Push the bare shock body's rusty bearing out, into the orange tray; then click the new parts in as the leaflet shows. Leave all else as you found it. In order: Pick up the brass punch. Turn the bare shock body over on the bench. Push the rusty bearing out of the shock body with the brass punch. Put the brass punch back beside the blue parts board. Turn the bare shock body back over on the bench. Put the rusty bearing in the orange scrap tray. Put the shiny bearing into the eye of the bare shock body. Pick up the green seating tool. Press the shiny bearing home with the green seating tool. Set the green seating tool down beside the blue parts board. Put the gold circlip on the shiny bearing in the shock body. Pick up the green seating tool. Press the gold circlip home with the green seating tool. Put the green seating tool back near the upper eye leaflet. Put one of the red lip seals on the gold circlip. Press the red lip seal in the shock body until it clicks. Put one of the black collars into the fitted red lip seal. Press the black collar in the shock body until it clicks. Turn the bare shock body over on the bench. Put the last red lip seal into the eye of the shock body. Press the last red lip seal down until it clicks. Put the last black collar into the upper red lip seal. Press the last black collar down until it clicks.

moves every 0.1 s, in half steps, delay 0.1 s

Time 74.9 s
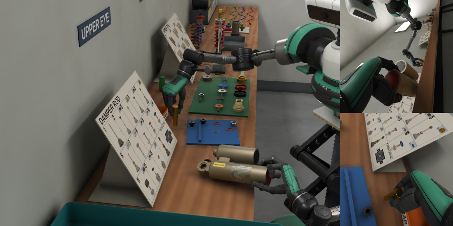C523 R502677653500600500424500435009t516529624i515562626m507545562r490543556l478542551e576649729 L564683545415514550476574438048t505488623i525426625m508425625r490457556l478458551e669683542

L499496496563488460500e535522534
Rt501517495 L500498500563488460500t517456487
L500498502563488460500
L502498502561488460500i496523493m498516497
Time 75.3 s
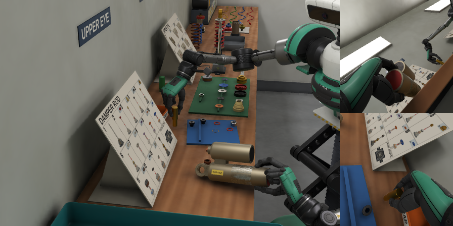C523 R502678653500600500424500436009t516529624i515562626m507545562r490543556l478542551e576649729 L564683544414515549500595470049t512490624i525426625m508426625r490457556l478458551e674686547

L502498502561488458500
L500500502561488458500
L500500502561490458500
L501502504561490458500
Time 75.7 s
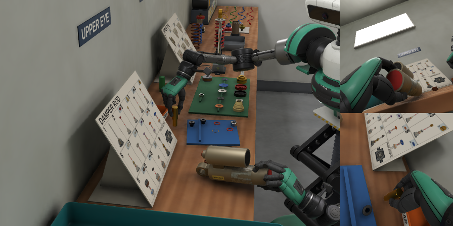C523 R502678653500600500424500436009t515529624i515562626m507545562r490543556l478542551e576649729 L563683543414517549529594520049t518490625i523426625m505428625r490457556l478458551e686688553

L501502504561490458500t503454486i498522493m501513497
L502502504561490460500
L502502502562490464500t497454486m501511496
L502510502562492468500
